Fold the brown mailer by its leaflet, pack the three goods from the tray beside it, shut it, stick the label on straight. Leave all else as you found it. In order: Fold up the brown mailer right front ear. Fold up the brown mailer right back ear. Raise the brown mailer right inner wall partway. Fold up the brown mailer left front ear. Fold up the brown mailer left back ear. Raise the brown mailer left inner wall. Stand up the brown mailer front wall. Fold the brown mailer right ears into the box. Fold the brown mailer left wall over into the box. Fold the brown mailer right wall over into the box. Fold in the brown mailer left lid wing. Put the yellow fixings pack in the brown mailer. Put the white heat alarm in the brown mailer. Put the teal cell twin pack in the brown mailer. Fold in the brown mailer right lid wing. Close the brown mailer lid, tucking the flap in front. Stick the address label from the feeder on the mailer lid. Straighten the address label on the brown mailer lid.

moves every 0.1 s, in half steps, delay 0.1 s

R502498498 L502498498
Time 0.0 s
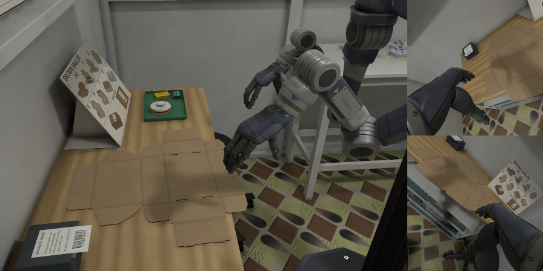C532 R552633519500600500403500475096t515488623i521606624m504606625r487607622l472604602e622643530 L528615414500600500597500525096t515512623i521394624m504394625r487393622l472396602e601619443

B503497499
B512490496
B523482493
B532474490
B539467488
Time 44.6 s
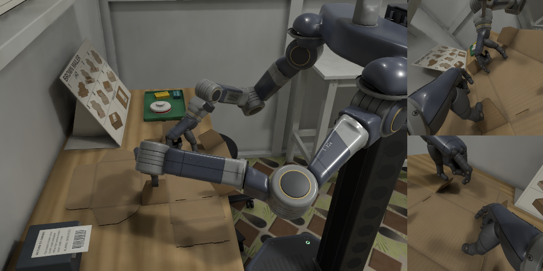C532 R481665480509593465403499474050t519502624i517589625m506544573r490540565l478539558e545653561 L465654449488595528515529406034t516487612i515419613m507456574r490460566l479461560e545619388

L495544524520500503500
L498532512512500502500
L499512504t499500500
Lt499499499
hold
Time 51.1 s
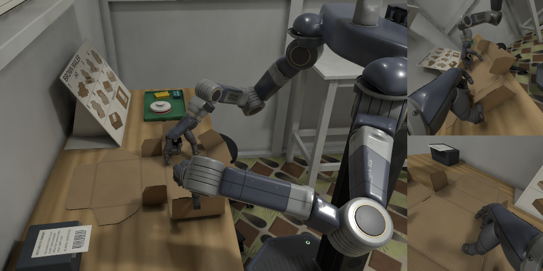C532 R481665480509593466403499474050t519502624i516589625m506544573r490540565l478539558e545653561 L494647423489597522516523404037t515489612i515419613m507456574r490460566l479461560e571621368

L491470553512500502500e483502510
L489474553514500502500e482506512
L489480553514500502500
L490486557514500502500
L490494559514500502500t501500500
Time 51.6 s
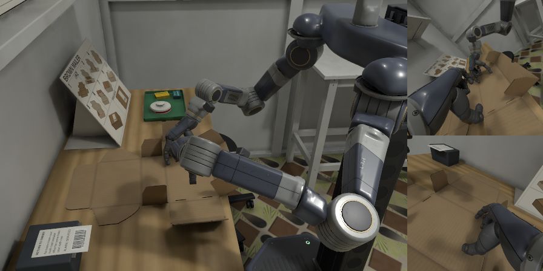C532 R481665480509593466403499474050t519502624i516589625m506544573r490540565l478539558e545653561 L491639438488594532515534407036t515488612i515419613m507456574r490460566l479461560e566621371

L490502557516500502500
L490510557516500502500e491526521
L490516557516500502500e493528521
L492514543512498504500e495526520
L495508520506498501500e501514510
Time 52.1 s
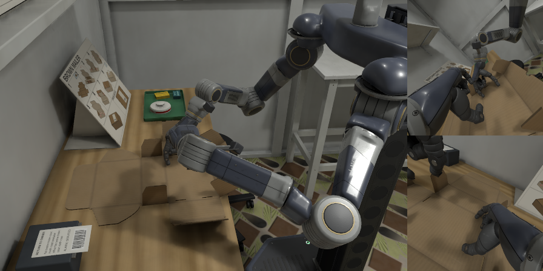C532 R481665480509593466403499474050t519502624i516589625m506544573r490540565l478539558e545653561 L489639455486588545514547413036t515488612i515419613m507456574r490460566l479461560e562628377

L497502504502500500500e502502502
hold
hold
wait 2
L498502498
hold
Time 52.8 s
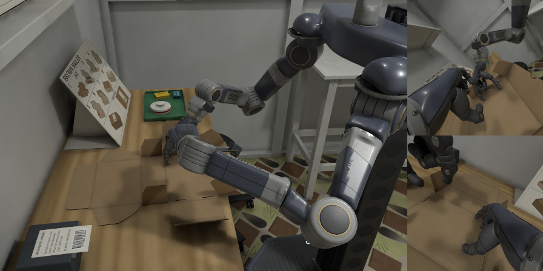C532 R481665480509593466403499474050t519502624i516589625m506544573r490540565l478539558e545652561 L488640457485587548514550414036t515488612i515419613m507456574r490460566l479461560e562629378

hold
hold
L505506460502498502500t501492495i501508495
L511512419501496504500t502488494i502511495
L513512403501496506500i501510496e550512476
L513512403501498506500t501496498i501506499e545506478
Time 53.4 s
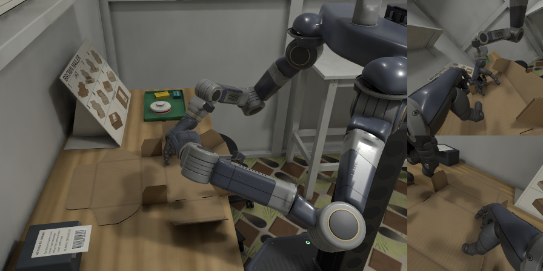C532 R481665480509593465403499474050t519502624i517589625m506544573r490540565l478539558e545653561 L489641448483586548515550415026t516481608i516426609m507456574r490460566l479461560e567632376

L513514405501498506500t500499500i501505500e543506483
L512512407501496504500e538506487
L512512407501496504500i500502500e532502488
L512514407501498506500t500496500e528498490
L512514407501498506500t500499500i500501500e522494489
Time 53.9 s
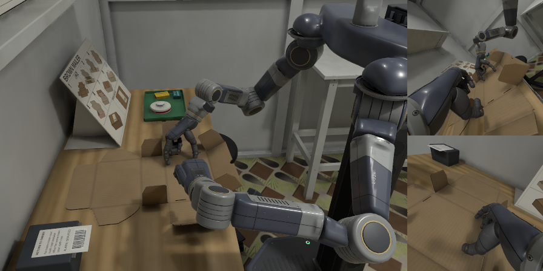C532 R481665480509593466403499474050t519502624i516589625m506544573r490540565l478539558e545653561 L493644421475584549514553416017t517477607i518433608m507456574r490460566l479461560e579634372

L510516412501496504500t500497499i500503499m500500499r500500499l500500499
L506526438t500498500i500499500m499500500r500499500l501500500
L504538470500500502500t500498499i500501499l500500499
L498542500t501499500i500498500m500500501r500500501l500500501
L496540518
